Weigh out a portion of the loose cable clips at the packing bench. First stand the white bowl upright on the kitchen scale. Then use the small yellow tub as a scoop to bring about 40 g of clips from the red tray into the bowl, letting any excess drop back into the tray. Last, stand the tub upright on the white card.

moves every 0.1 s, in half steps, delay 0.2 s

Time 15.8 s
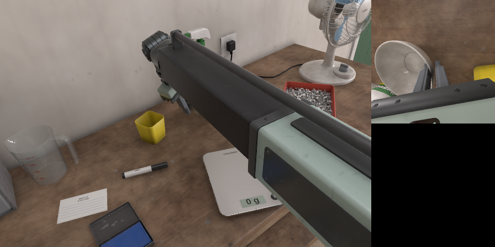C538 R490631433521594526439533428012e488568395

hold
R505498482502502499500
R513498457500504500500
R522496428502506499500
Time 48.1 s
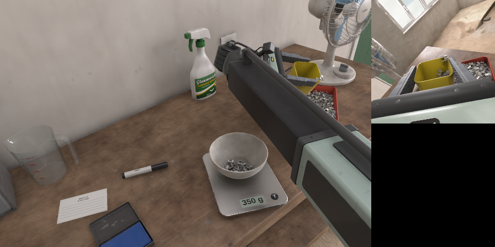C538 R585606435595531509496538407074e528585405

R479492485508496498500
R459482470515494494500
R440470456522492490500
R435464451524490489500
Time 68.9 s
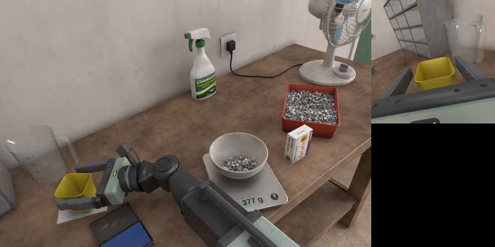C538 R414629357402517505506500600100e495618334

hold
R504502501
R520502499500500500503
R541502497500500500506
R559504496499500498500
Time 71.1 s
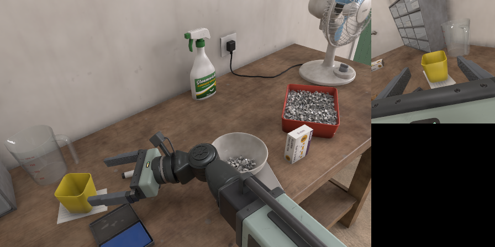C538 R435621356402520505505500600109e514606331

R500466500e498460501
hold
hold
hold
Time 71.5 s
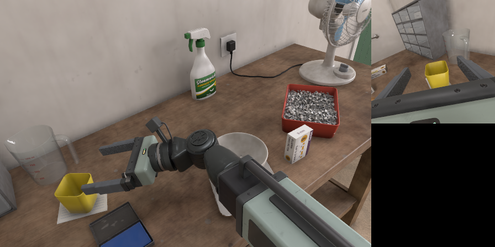C538 R435613356402521505505500600109e514599331

hold
hold
R500500500
hold
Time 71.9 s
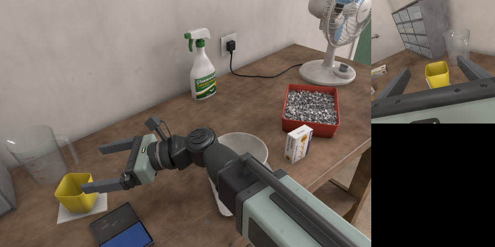C538 R435613356402521505505500600109e514599331

hold
hold
hold
hold
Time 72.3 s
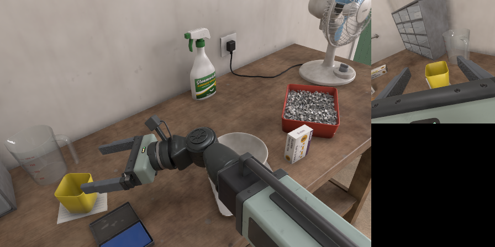C538 R435613356402521505505500600109e514599331

hold
hold
hold
hold
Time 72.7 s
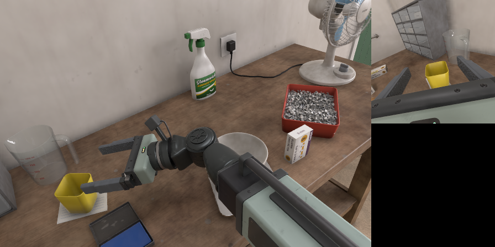C538 R435613356402521505505500600109e514599331

done
